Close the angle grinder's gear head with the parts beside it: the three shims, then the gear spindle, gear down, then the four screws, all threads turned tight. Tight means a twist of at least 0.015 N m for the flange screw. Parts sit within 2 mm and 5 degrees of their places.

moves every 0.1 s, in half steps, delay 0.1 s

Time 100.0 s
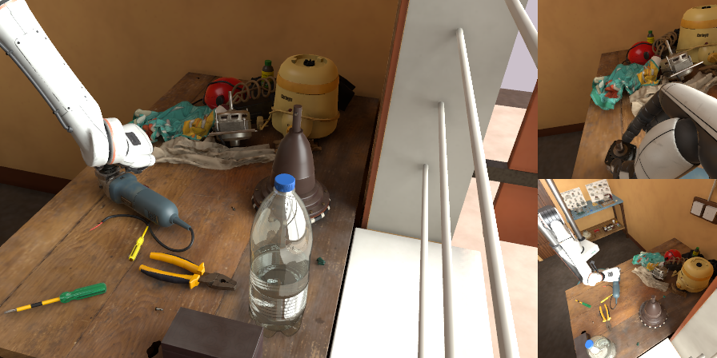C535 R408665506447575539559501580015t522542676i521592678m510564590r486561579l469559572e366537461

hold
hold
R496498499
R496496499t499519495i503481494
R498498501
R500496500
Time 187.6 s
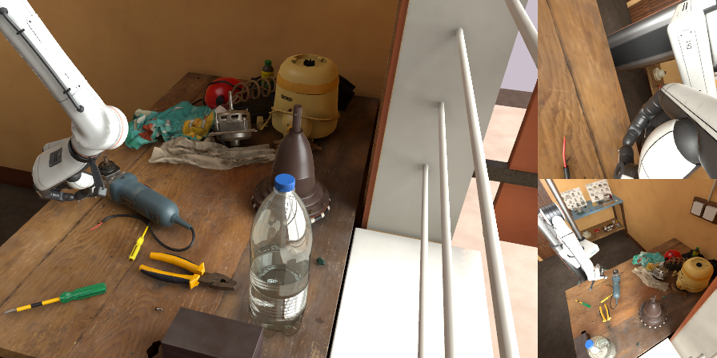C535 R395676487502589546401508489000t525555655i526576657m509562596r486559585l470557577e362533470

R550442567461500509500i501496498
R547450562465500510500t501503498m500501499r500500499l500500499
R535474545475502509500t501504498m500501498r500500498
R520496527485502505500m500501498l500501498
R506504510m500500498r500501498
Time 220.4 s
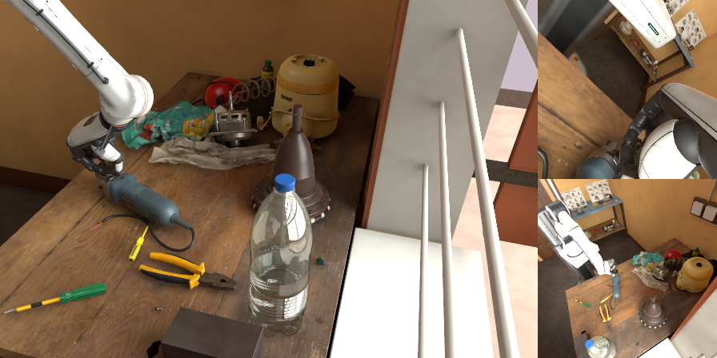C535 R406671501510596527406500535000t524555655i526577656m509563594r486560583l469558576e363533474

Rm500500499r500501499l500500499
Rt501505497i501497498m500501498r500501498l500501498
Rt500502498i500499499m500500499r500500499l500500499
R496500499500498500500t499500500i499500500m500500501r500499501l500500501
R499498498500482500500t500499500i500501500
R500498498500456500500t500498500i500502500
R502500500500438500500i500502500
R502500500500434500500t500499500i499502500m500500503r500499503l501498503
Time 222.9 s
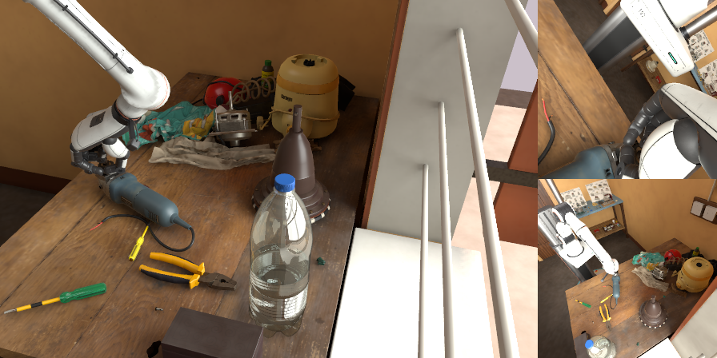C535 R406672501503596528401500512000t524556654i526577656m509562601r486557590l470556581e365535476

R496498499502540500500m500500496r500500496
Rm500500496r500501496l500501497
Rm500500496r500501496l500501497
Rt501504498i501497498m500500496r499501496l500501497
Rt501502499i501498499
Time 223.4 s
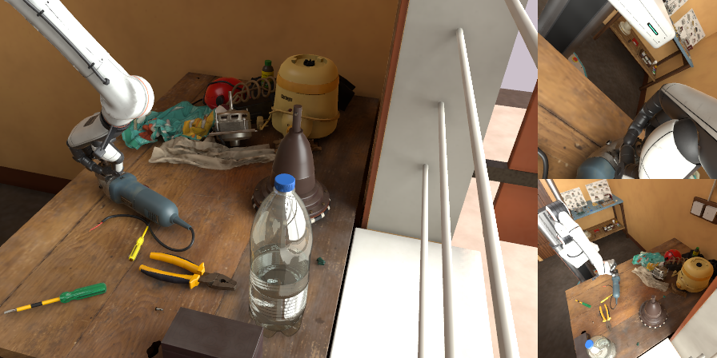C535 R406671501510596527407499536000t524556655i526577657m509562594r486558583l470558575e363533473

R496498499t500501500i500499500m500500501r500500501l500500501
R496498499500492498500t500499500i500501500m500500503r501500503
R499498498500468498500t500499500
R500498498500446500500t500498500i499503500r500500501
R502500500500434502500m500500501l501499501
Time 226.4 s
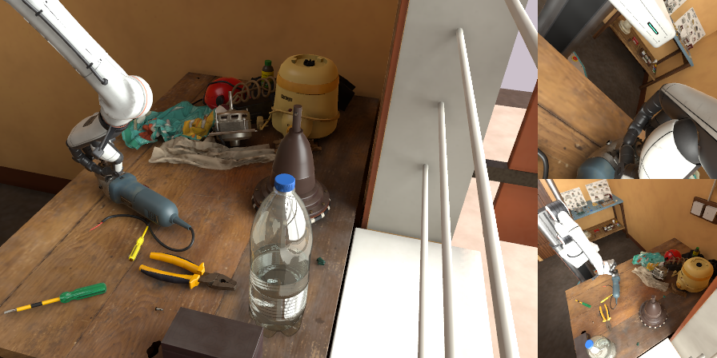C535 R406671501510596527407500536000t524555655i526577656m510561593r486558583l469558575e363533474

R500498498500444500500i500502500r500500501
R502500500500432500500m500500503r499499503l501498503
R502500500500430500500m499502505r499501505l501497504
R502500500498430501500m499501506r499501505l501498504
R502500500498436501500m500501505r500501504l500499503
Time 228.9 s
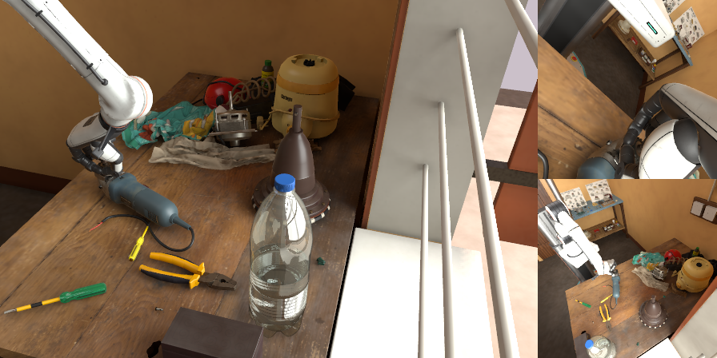C535 R406671501510596527407500537000t524556655i527577656m509561593r486558582l470558574e363533473

R499498498500468500500t500498500i500501500
R500498498500444500500t500497500i500502500
R502500500500430500500t500498500m500500503r500499503l500499502
R502500500500428500500i499501500m500500507r499501505
R502500500498428500500m500500504r499500505l500499502
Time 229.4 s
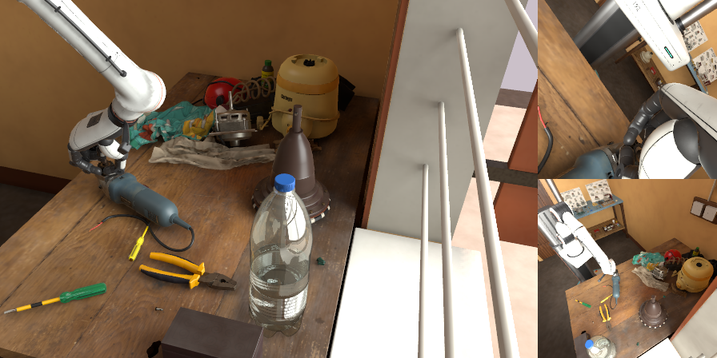C535 R406671501498595530400500494000t524553655i526580657m509561597r487557586l469557577e367538480

R502500500498434500500m500500503r499501505l500500502
R501500502498460500500m499500503r500500503l500500502
R500500500498486500500r500500503l500500502
Rm500500503l500500502
Rm500501503l501500502
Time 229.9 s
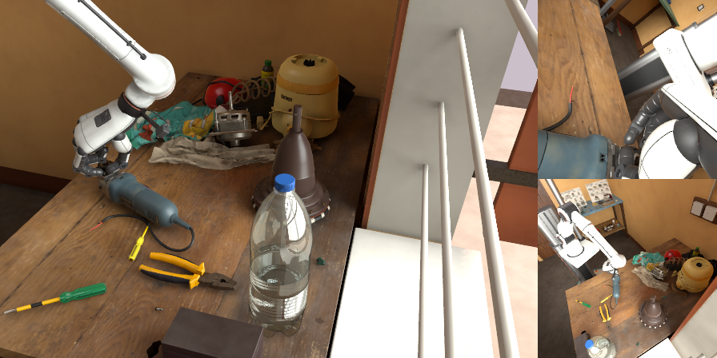C535 R406671501487596527410500457000t524553655i526580657m509561602r486558593l469557581e367539486

Rt500503500i500497500l501499504
R498498500500502500500t500505500i500495500
R498498500500508500500t500505500
R497498497500532500500t501500500i500499500
R495500497500556500500t501502498i501497498m500501500r500500499l501500499
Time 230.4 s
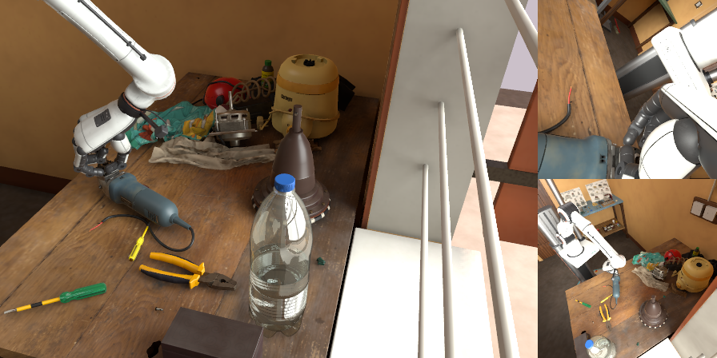C535 R406671501490596527406500467000t524556655i526578657m509561605r486558593l469556585e367539484

R496500499500568500500t501504497i501495497m500500496r500500496l501500496
R496498499500572500500t501506497i501494497m500500495
R496498499502572499500m500500495r500500496l501501496
R494498499502568499500m500500495r500500496l501501496
R496498499502542499500m500500496r500501496
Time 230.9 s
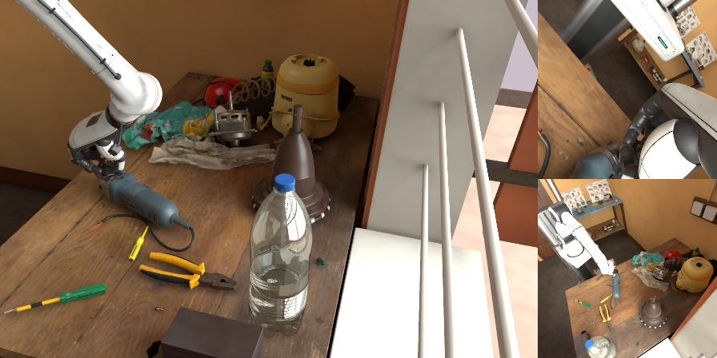C535 R406671501509596527405500532000t524556655i526577657m509562598r486557588l470557579e363534474

Rm500500496r500501496l500501497
R498498500502502500500m500500496r500501496l500501497
Rm500500496r500501496l500501497
Rm500501496r500501496l500501497
Rt501505498i501496498m500501498r500501498
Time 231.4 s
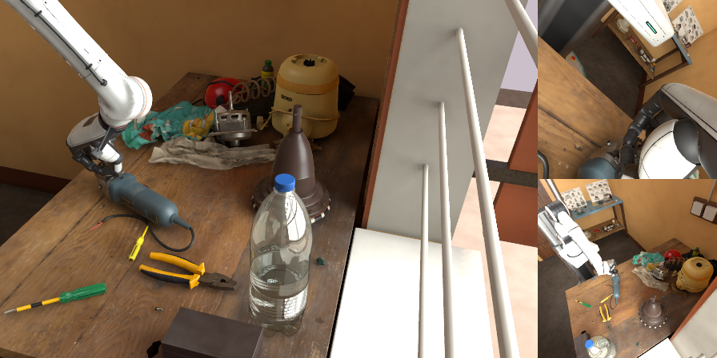C535 R406671501510596527407499538000t524556655i526577657m509562591r486559582l469559574e363533473

R498498500500498498500t500502499i500499499m500500501r500500501l500500501
R498498500500492498500t500499500i500501500m500499502r500499502
R498498500500468500500t500498500m500499502
R500498498500442500500t500497500i500502500r500500501
R502500500500430500500t500498500i500502500m500500503r500499503l501498503
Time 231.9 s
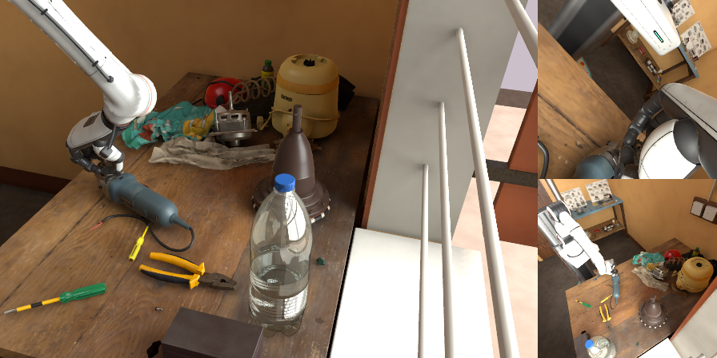C535 R406671501504595530401500514000t524554655i526578657m509562593r486558583l469559575e365535476

R502502500498428501500r500498504l501498505
R502500500498426501500m500500509r500497505l500500504
R504500501498434500500r500500503l500500504
R500500500498460500500m499500507r500500503
R498500500498486500500r500500503l500500502
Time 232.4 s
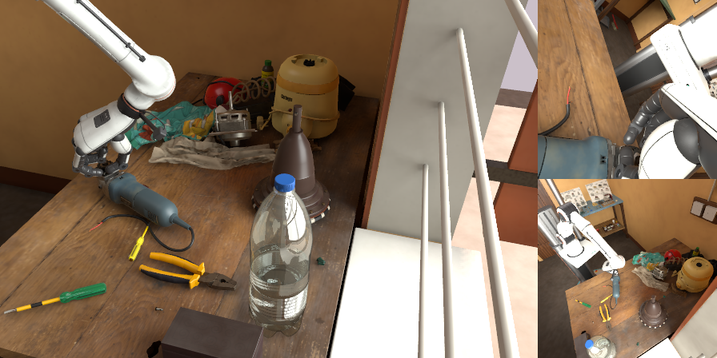C535 R406671501487595527410500457000t524553655i526580657m509561603r487556589l469557581e368539485

Rm500501503l500500502
Rr499501502
Rt500503500i500497500r499502503l501498502
R500498500500502500500t500505500i500495500
R498498500500508500500t500505500i500495500l501499501
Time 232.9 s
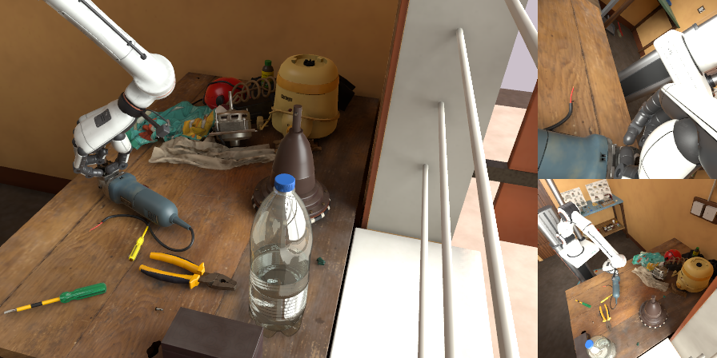C535 R406671501487596526410500457000t524556655i526578657m509562605r486557594l470555584e368539486

R497498497500532500500t500500499i500499499
R496498499500558500500t501502498i501497498m500500499r500500499l500500499
R496498499500570500500t501504497i501495497m500499495r500500496l500500497
R496498499500572500500t501506497i501494497l501501496
R494498499502574499500m500500495r500500496l501501496
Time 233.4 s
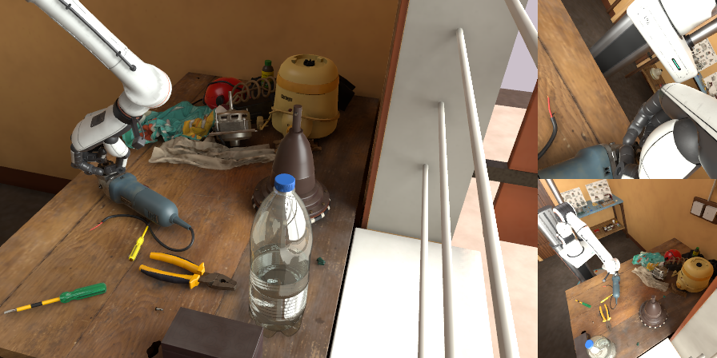C535 R406671501501596528400499506000t524556655i526577657m509561601r486557591l470556582e366537478

R496498499502570499500m500500495r500500496l501501496
R496498499502544499500r500501496
Rm500500496r500501496l501501497
Rm500500496r500501496l500501497
hold
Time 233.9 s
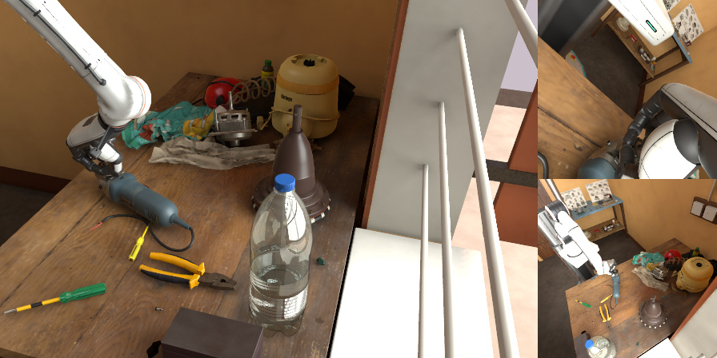C535 R406671501511596527408500538000t524555655i526577657m509562594r486558584l470558576e362533473

R498498500500500500500m500500496r500501496l500501497
Rt501505498i501496498m500501498r500501498
R498498500500498500500t500502499i500498499m500500501r500500501l500500501
R499498498500492500500t500499500i500501500
R500498498500468500500t500498500i500502500
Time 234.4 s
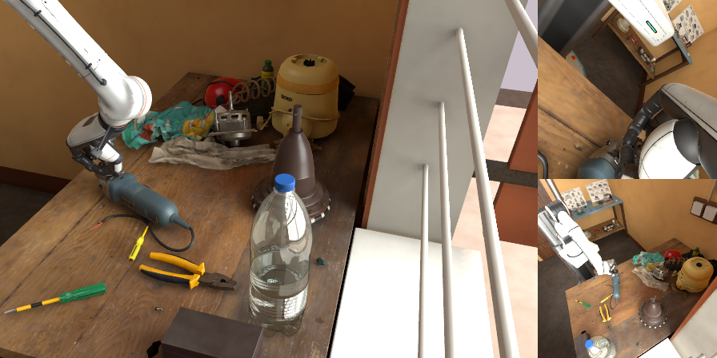C535 R406671501510596527407500536000t524555655i526577657m509562593r486558583l469558575e363533473

R500498498500442500500t500497500i500502500
R502500500500428500500t500499500i499502500m500500504r500499503l500500502
R502500500500424500500m500500508r499501505l501498505
R502500500498426501500m500500504r500500505l501498505
R502500500498432501500m499500503r500501505l500500504
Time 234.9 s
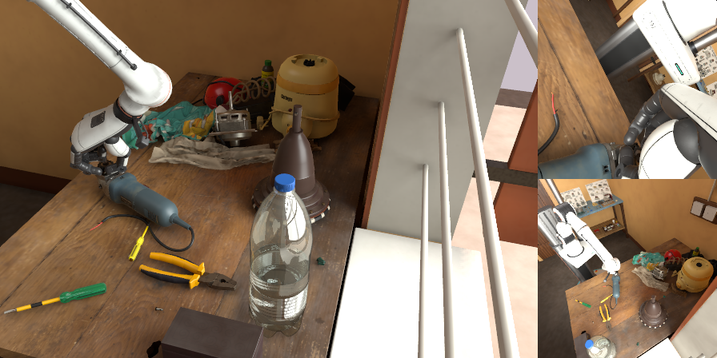C535 R406671501492595529403500474000t524554655i526580657m510561599r486558588l470556580e367538482

R500500500498456500500m499500503r500500503l500500502
R498500500498484500500r500500503l500500502
Rm500500503l501500502
Rm500500503r500499502l501500502
Rt500503500i501496499m500501504l501499502
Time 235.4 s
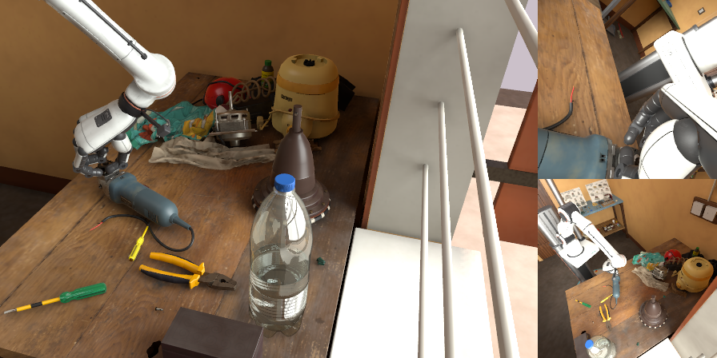C535 R406671501487596526410500456000t524554655i526581657m509561603r486558593l470556584e368540486

R498500500500502500500t500505500i501494499
R498500500500508500500
R499498498500534500500t500500499i500499499
R497498497500560500500t500502498i500497498m500500498r500500499l500500498
R494498499500572498500t501504497i501495497m500499495r500500496l500500496
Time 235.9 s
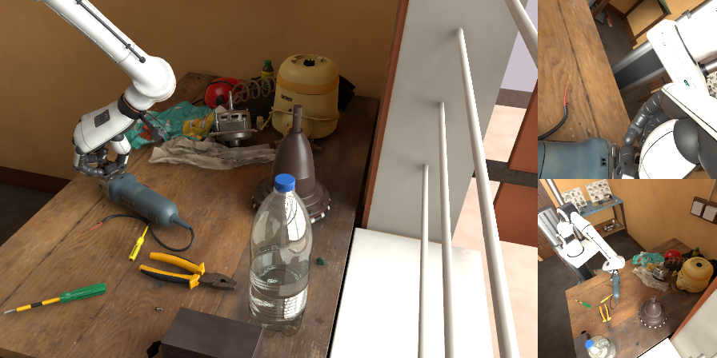C535 R406672501493596528402499479000t524556655i526578657m509562605r486557593l470555584e368539482

R494498499500574498500t501505497i501494497l501500496
R496498499502574499500t501506497m500500495r500500496l501501496
R496498499502568499500m500500495r500500496l501501496
R496496499502542500500m500500496r500500496
R498496500502516500500m500500496r500501496l500501497
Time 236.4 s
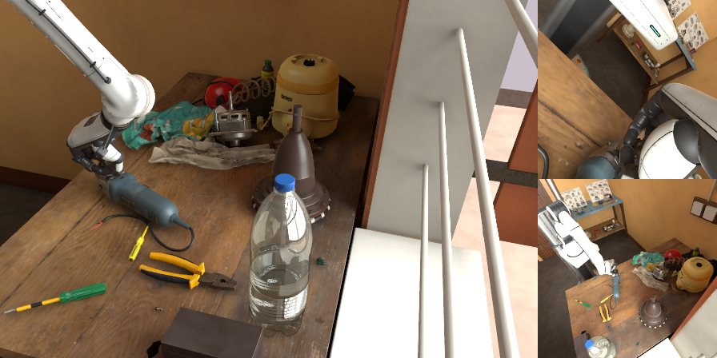C535 R406672501511596526408500538000t524555655i526577657m509561597r486557586l470556578e363533473

Rm500500496r500501496l500501497
Rt501504498i501496498m500500496r499501496l500501497
Rt500503499i500498499m500501497r499501498l500501498
Rm500502500r499502499l500501500
Rm500501502r500502501l500500501
Rr500501502l501499502
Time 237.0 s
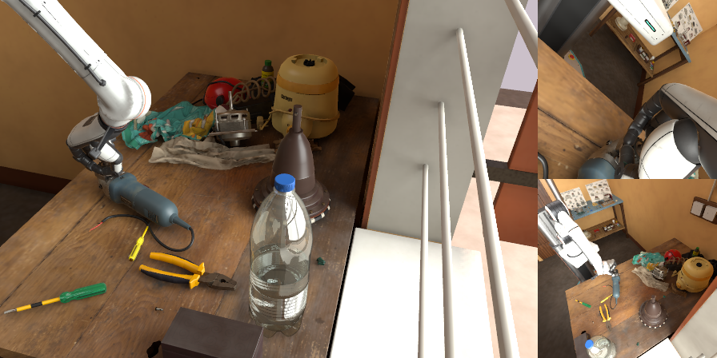C535 R406671501511596527408500539000t524556655i526577657m509563593r486560583l469558575e363533473

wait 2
R499498498500498500500t500501499i500499499
R499498498500490500500t500499500i500499500r500500499l500500499
R500498498500466500500i500501500
R500498498500442500500t500498500i500502500
R502500500500428500500t500498500
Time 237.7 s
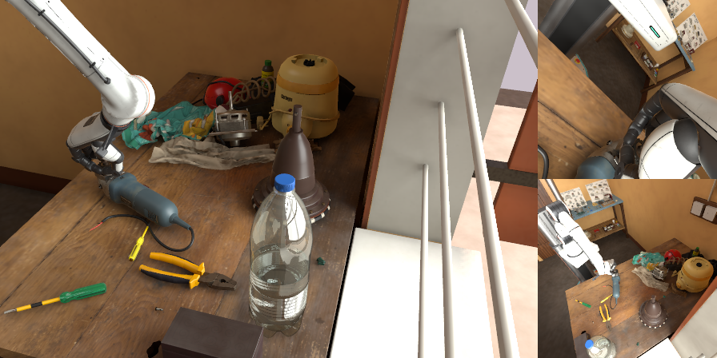C535 R406671501506596529403500522000t524555655i526578657m509563594r486559583l469557575e365535476

R502500500500424500500i500502500m500500503r500499503l500500502
R502500500498426500500i500501500l500500504
R500500500498430500500m500500503l500500504
R500500500498456501500m500500503r500500503l500500504
Rm500500503
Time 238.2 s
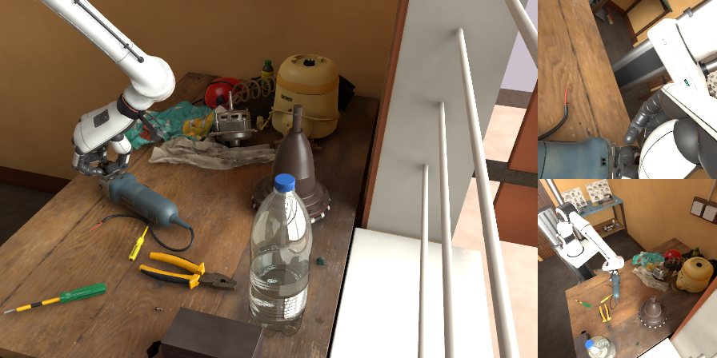C535 R406671501488595528410501457000t524554655i526581657m509562597r486558586l469557579e368539486

R498500500498498500500m500500503r500500503l500500502
Rm499500503r500500503l501500502
Rm499500503r500500503
Rm500500503r500500503l501499501
Rm500500503r500499502l500499501
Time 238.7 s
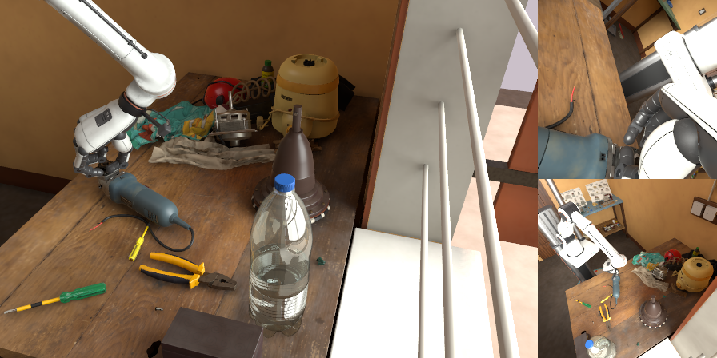C535 R406671501487596526411500455000t524553655i526581657m509562602r486558592l469557583e368540486

R499500498m500500503r500499502l500499501
Rl501499501
hold
hold
R497498497500502500500t500505500i500494500
R497498497500508500500
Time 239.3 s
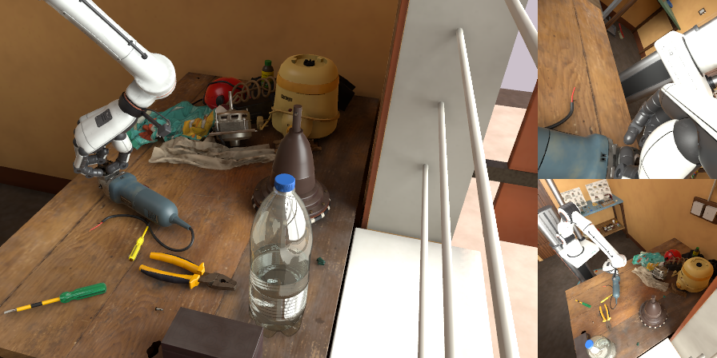C535 R406671501487596526410500456000t524555655i526580657m509562605r486557594l470555584e368540486

R496498499500534500500i500494499
R496500499500560500500t500500499i500498498
R496500499500572500500t501503498i501496497m500500498r500500498l500500498
R494498499500574498500t501505497i501494496m500500495r500500496l501500496
R494496499502576499500r500500496
